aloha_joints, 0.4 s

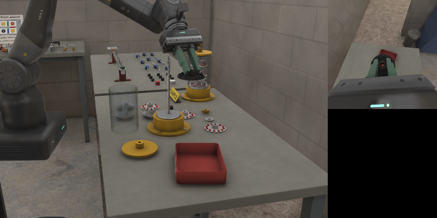R joints 3 33 87 -54 52 -84, 623 -211 269, 27 -65 -71, -92 -39 0, 23. Torso joints 453. Base. Camera 527 -1110 475, 2 94 -34, 100 -2 0
[0.053, 0.567, 1.519, -0.943, 0.906, -1.472, 0.21, 0.453, 0.000, 0.000, 0.000]

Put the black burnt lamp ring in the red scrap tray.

[0.176, 0.716, 1.575, -1.142, 0.690, -1.311, 0.11, 0.453, 0.000, 0.000, 0.000]
